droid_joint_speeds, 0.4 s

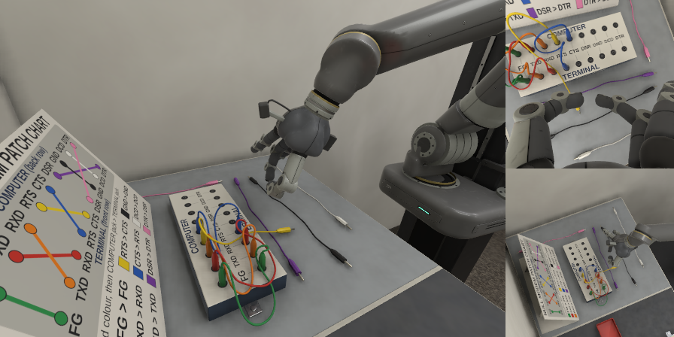R joints -87 31 -93 115 19 50 71, 594 48 936, 42 -16 -89, -23 -97 6, 18, tips 0 -22 158, 30 123 158, 0 19 160, -30 124 157. Torso joints 570. Base. Camera 766 480 1213, -26 -85 -46, -96 29 1

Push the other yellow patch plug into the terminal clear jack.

[0.70, -0.20, 0.73, -0.31, -0.45, 0.74, -0.84, 0.88, 0.000, 0.000, 0.000, 0.000, 0.000, 0.000, 0.000, 0.000, 0.000, 0.000, 0.000, 0.000, -0.001, 0.000, 0.000, 0.000]
